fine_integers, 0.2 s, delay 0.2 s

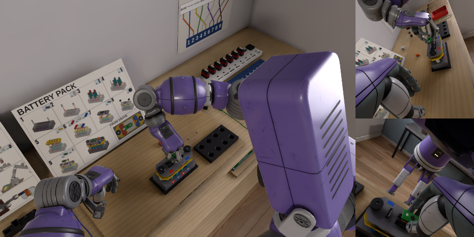R 481 -37 145, 0 0 -100, -100 3 0, 13, tips 14 31 125, 24 59 126, 6 60 125, -10 42 56. L 487 208 184, 0 0 -100, -46 89 0, 27, tips 15 -26 125, 24 -68 125, 7 -68 126, -10 -41 66. Base. Camera 108 333 889, 47 -49 -73, -70 -71 3
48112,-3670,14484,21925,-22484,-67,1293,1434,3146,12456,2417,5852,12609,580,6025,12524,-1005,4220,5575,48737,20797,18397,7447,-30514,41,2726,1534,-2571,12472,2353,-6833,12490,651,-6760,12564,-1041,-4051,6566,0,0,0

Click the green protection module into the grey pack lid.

48116,-3641,13503,22126,-22303,-49,0,1665,4927,11873,2217,4863,12277,602,5340,12237,-1003,4224,5568,48724,20769,18365,7447,-30508,39,2725,1519,-2574,12474,2376,-6890,12552,629,-6718,12483,-1048,-4103,6531,4,-1,0
